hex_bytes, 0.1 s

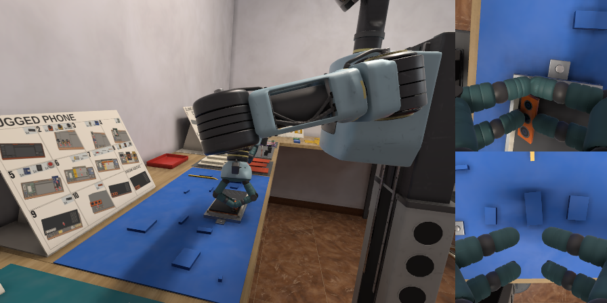R 80 240 941, -25 97 6, 24 0 97, 17, tips 19 -17 109, 19 17 109, -19 17 110, -19 -18 109. L 35 297 631, -2 95 -30, -99 1 11, 0, tips 19 5 108, 19 -6 108, -19 -13 109, -19 9 105. Base. Camera 326, 1 21 98, 100 -6 0

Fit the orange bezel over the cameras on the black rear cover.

800800800800800800D80800800800800800800800800800800800800800800800800800800FF5800800800800800800800800800800800800800800800
